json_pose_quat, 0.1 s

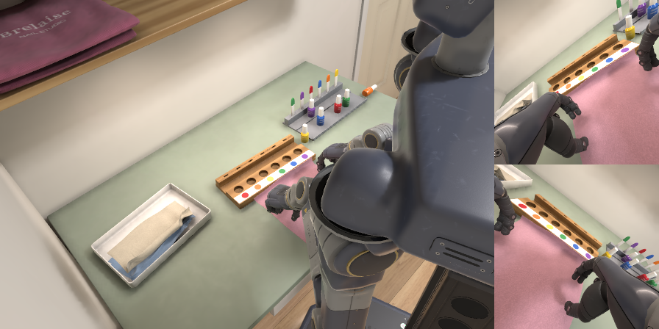R 275 -273 29, 4 6 -100, 95 -30 2, 43, tips 15 18 125, 24 76 125, 6 76 125, -10 40 66, -21 39 59. L 334 -84 29, -1 -8 -100, -95 30 -2, 43, tips 15 -18 125, 24 -76 125, 6 -76 125, -10 -40 66, -22 -39 60. Base. Camera 25 518 895, 41 -58 -70, -86 -51 -8
{"right": {"position": [0.275, -0.273, 0.029], "rotation": [0.014, -0.806, -0.590, -0.033], "gripper": 0.043, "thumb": [0.015, 0.018, 0.125], "index": [0.024, 0.076, 0.125], "middle": [0.006, 0.076, 0.125], "ring": [-0.010, 0.040, 0.066], "little": [-0.021, 0.039, 0.059]}, "left": {"position": [0.334, -0.084, 0.029], "rotation": [0.025, 0.592, -0.805, 0.029], "gripper": 0.043, "thumb": [0.015, -0.018, 0.125], "index": [0.024, -0.076, 0.125], "middle": [0.006, -0.076, 0.125], "ring": [-0.010, -0.040, 0.066], "little": [-0.022, -0.039, 0.060]}, "base": [0.000, 0.000, 0.000]}

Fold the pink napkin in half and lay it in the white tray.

{"right": {"position": [0.275, -0.274, 0.018], "rotation": [0.013, -0.806, -0.590, -0.033], "gripper": 0.042, "little": [-0.021, 0.040, 0.059]}, "left": {"position": [0.334, -0.085, 0.018], "rotation": [0.025, 0.591, -0.805, 0.029], "little": [-0.021, -0.039, 0.060]}}
